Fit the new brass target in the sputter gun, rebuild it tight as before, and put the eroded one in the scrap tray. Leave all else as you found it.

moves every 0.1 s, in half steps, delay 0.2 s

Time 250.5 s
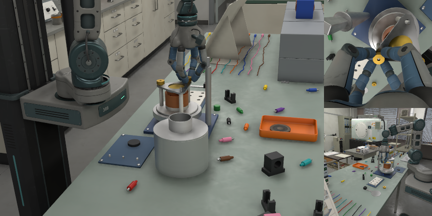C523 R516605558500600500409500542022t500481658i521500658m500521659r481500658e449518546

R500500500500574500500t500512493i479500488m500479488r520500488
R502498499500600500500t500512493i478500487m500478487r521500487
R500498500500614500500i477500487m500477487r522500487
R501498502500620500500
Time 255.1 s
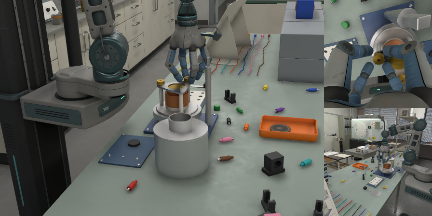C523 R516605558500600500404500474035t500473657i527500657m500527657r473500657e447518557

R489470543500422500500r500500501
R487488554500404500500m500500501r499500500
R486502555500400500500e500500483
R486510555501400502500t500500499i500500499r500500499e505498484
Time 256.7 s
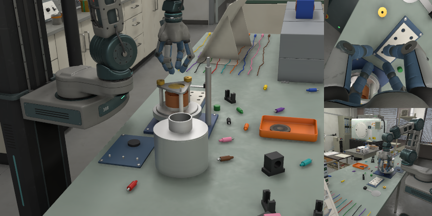C523 R506611599500600500595500470035t500473657i527500657m500527658r473500657e454518557

R487534557500400500500
R486540555502400499500
R487546549503408500500
R492548533501438502500
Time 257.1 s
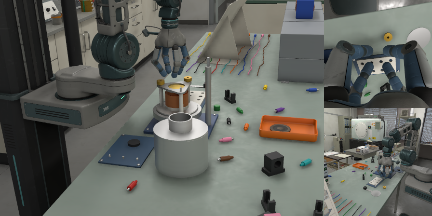C523 R503619610500600499590500543035t500473657i527500657m500527658r473500657e461517564

R496544515500470500500
R498526504
R499508498
hold
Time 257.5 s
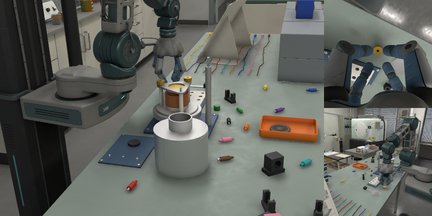C523 R501629618500600500560501580035t500473657i527500657m500527658r473500657e468518573

R500500500
R500502500500500500500
R500516500
R502530499
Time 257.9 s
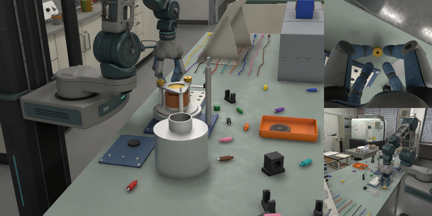C523 R501630618500600500560500580035t500473657i527500657m500527658r473500657e468518574

R502536499
R502532499
R499520498
hold
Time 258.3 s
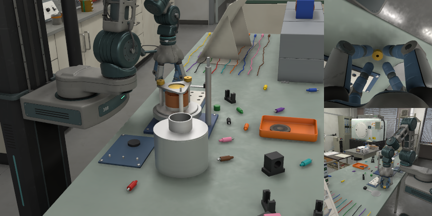C523 R501635618500600500559500580035t500473657i527500657m500527658r473500657e470519577

hold
Rt500505500i495500500m500493499r505500500
Rt500511500i489500500m500487499r511500500
Rt500511500i489500500r511500500
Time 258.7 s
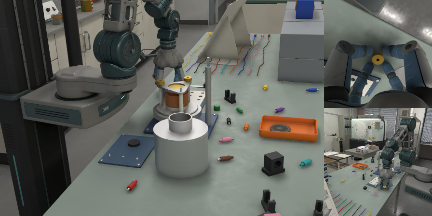C523 R501638618500600500559500580035t500473657i527500657m500527658r473500657e472519579

Rt500502499i497500499m500496499r503500499
Rt500505496i492500495m500490494r508500495
Rt500510493i484500490m500482489r516500490
Rt500512493i482500489m500480488r519500489
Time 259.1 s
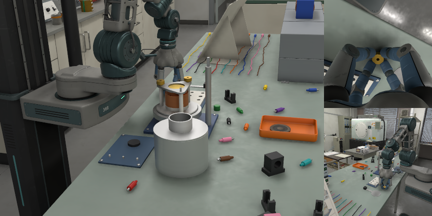C523 R501638618500600500560500580021t500480658i520500658m500520658r480500658e472519579

Rt500511494i483500491m500481489r518500490
hold
Ri484500492r517500491
hold
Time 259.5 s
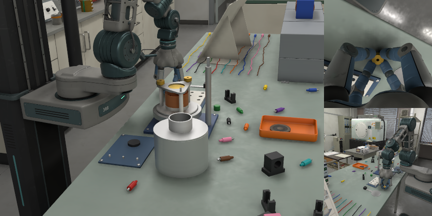C523 R501638618500600500560500580019t500481656i519500656m500518657r481500656e472519579

R500496500
R500478500
R502454496500498500500
R503430480500488500500
R503414460500474500500
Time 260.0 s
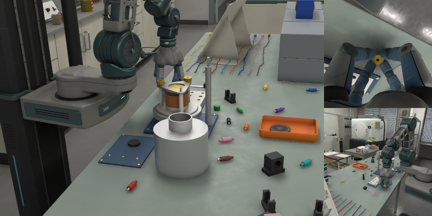C523 R501634618500600500559500581019t500481656i519500656m500518657r481500656e471519578

R506416436500460500500
R508428420500450500500
R511438410498444501500
R510442406498440501500
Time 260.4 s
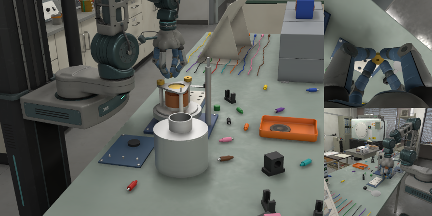C523 R502617608501600500540499592019t500481656i519500656m500518656r481500656e461517563

R509444404498440501500
R509446404498438501500
R511452400498436501500
R513456399497436500500
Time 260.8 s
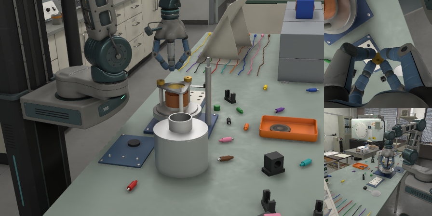C523 R504605588500600501497499600019t500481656i519500656m500518656r481500656e448518550

R512462397499434498500
R510466396500434500500
R511470393498432501500
R512474395497432500500
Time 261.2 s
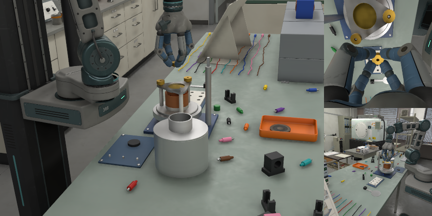C523 R506596566500600501451499587019t500481656i519500656m500518656r481500656e439518546

R511478400499436498500
R510484409499444498500
R509512434497458500500
R506542461497474500500
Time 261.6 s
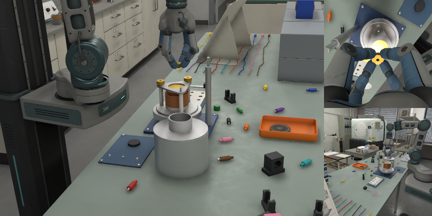C523 R509590544500600501416500554019t500481656i519500656m500518656r481500656e437518545

R503554483497488500500
R501548494499496498500t500510495
R500528500
hold
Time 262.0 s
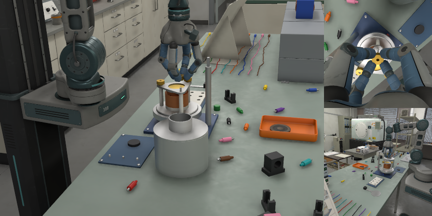C523 R509598536500600500408500539019t500481656i519500656m500518656r481500656e439517543

hold
hold
R500508500500496500500
R500518500500492500500
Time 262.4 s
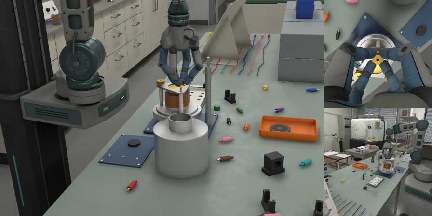C523 R510601536500600500408500539019t500481656i519500656m500518656r481500656e440517543

R500522500
R500518500500498500500
R500512500
hold
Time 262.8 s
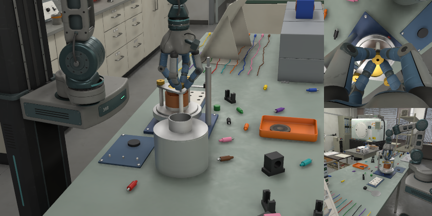C523 R509604537500600500407500536019t500481656i519500656m500518656r481500656e441517543

hold
R502502499500524500500
R502502499500554500500
R502502499500584500500
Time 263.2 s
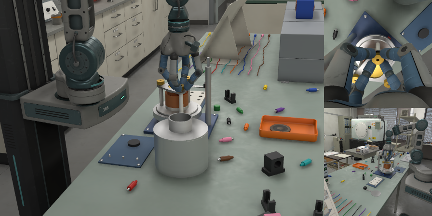C523 R509605537500600500407500537019t500481656i519500656m500518656r481500656e441517543

R502502499500608500500
R502502499500618500500t500509496i484499491m499480489r518499490
R502502499500620500500e501500502
R502502499500620500500
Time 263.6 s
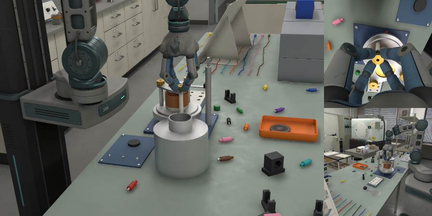C523 R509605537500600500449500586019t500481656i519500656m500518656r481500656e441517544

R500502497500622500500
R500502497500622500500
R500502497500620500500
R500502497500620500500
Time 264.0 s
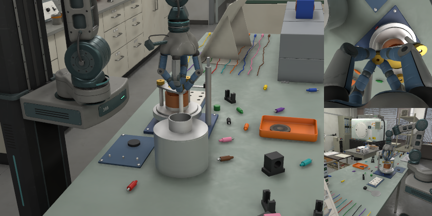C523 R510605537501600500535500594019t500481656i519500656m500518656r481500656e441517545

R500502497501622502500
R499502498501622502500
R499502498500620500500
R499502498500620500500i484499492m499480489r517499491
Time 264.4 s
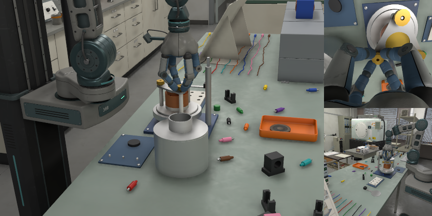C523 R510605537500600500595500532019t500481656i519500656m500518656r481500656e442517548

R499502498500622500500
R500502500501622502500e506502515
R500502500500620500500
R499502498500620500500
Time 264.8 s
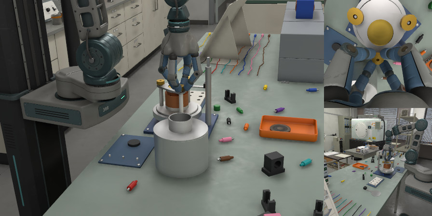C523 R510605537501600500585499447019t500481656i519500656m500518656r481500656e442518552

R500502500500622500500
R500502500500622500500
R500502500500620500500i484499492m499481489r517499491
R500502500500620500500i484499492m499481489r517499491
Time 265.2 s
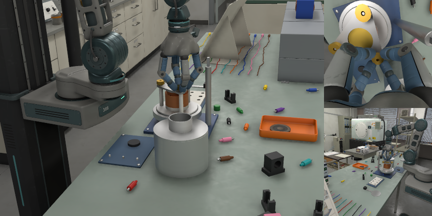C523 R510605536500600500512500401019t500481656i519500656m500518656r481500656e444518557

R500502500500620500500i484499492m499481489r517499491e511500525
R500502500500620500500i484499492m499481489r517499491
R502502499500616500500i484499492m499481489r517499491
R502502499500596500500i484499492m499481489r517499491
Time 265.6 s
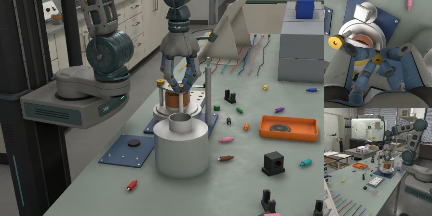C523 R509605536500600500431500427019t500480656i519500656m500518656r481500656e446519563

R500502500500570500500t500507497i488499494m499485492r513499493
R502502499500540500500t500502499i496500498m500495498r505500498
R502502499500516500500t500499500i501500500m500501500r499500500
Rt500497500i503500500m500503500r497500500
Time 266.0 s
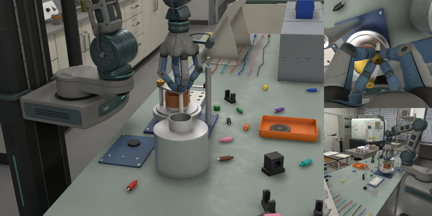C523 R509605537500600500402500481019t500480656i519500656m500518656r481500656e448519568

Rt500495500i505500500m500505500r495500500
Rt500493500i507500500m500508500r494500500
Rt500495501i506500501m500507501r494500501
R498500501500496500500m500504501r496500501
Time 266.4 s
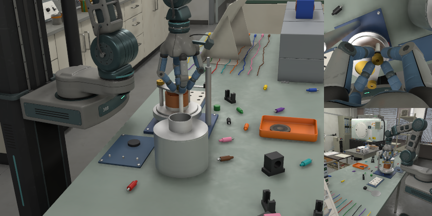C523 R510605536500600500401500485028t500476656i523500656m500523656r476500656e449519568

R500500500500476500500t500499501i502500501
R500500500500450500500
R500500500500420500500e487500475
R500500500500396500500
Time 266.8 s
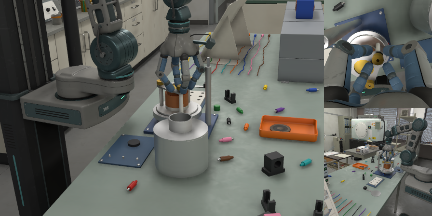C523 R510605537500600500404500472037t500472657i527500657m500528657r472500657e448519568

R499498498500386500500i501500500
R500498500500384500500
R500500500500384500500
R500500500500384500500
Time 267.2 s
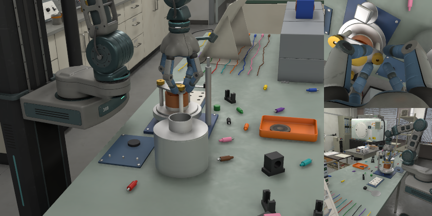C523 R509605536500600500450500413038t500472657i528500657m500528657r472500657e446519562

R500500500500384500500
R500498500500382500500
R502500499500382500500
R500500500501384502500
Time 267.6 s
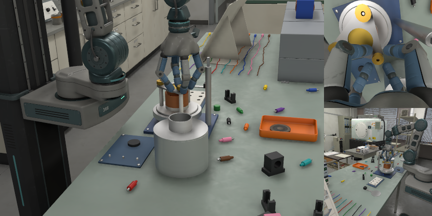C523 R509605537500600499534499406038t500472657i528500657m500528657r472500657e444518557

R500500500501384502500
R500500500500384500500
R500500500500384500500
R500498500500384500500
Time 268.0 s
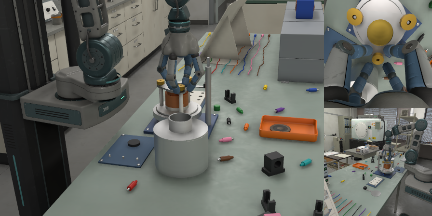C523 R510605537500600500594500466038t500472657i528500657m500528657r472500657e443518552

R500500500500382500500
R500500500500382500500
R500500500501384502500
R500500500501384502500
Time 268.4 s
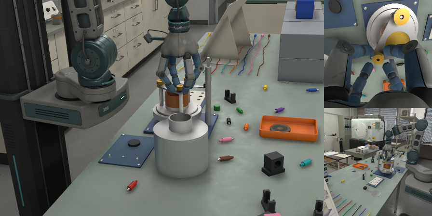C523 R510605537500600500587500550038t500472657i528500657m500528657r472500657e442518549

R499500498500384500500
R500500500499384498500
R500500500500382500500
R500500500500386500500t500506500i495500500m500494500r505500500
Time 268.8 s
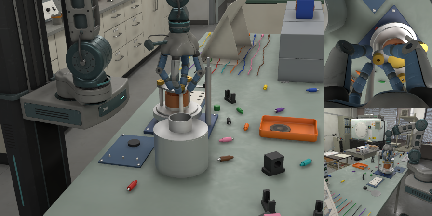C523 R510605536500600500518500598038t500472657i528500657m500528657r472500657e442517546

R500500500500408500500t500512500i489500500m500488500r511500500
R500500500500434500500t500512500i489500500m500488500r512500500
R500500500500464500500t500505500i490500500m500495500r507500500
R500500500500494500500t500502499i499500499m500497498r501500499
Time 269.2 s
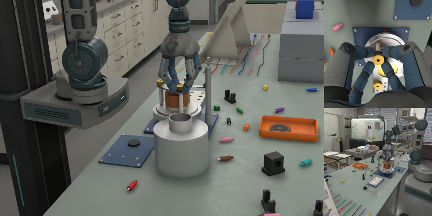C523 R510605536500600500446500584023t500480658i522500657m500521658r478500657e442517544

R500500500500536500500t500506496i492500495m500489494r509500495
R500502500500574500500t500511494i485500491m500482490r516500491
R500500500500602500500t500514493i481500490m500478488r520500489
R500498500500614500500e498500501
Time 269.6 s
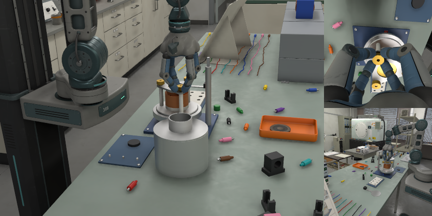C523 R510605536500600500453500588020t500481657i520500657m500520658r480500657e442517544

R500498500500620500500m500479489
R500498500500620500500
R500498500500620500500
R500498500500620500500
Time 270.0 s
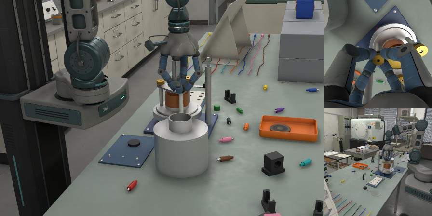C523 R509605536500600500535500594019t500482657i519500657m500520657r481500657e442517545

R501498502500622500500
R503498500500622500500
R502498499500620500500
R502498499500620500500
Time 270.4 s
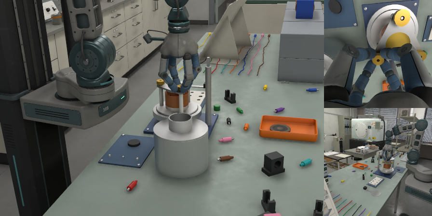C523 R509605537500600500595500531019t500482657i519500657m500520657r481500657e442518548

R502498499500620500500
R502498499500620500500
R502498499500620500500
R502498499500620500500e503500518
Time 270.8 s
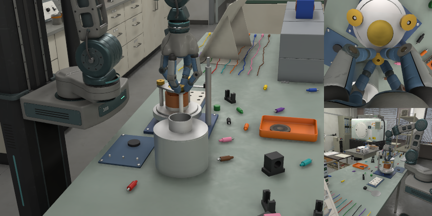C523 R509605537500600500584500445019t500482657i519500657m500520657r481500657e442518552

R502498499500620500500
R500498497500620500500
R500498497498622501500
R500498497498622501500
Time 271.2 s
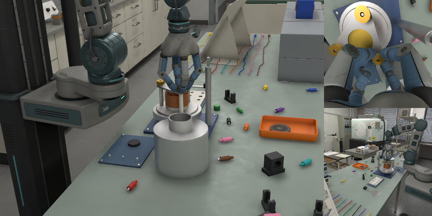C523 R509605537500600501510501400019t500482657i519500657m500519657r481500657e444518556

R500498497499620498500
R500498497499620498500
R499498498500620500500e510502527
R499498498500618500500
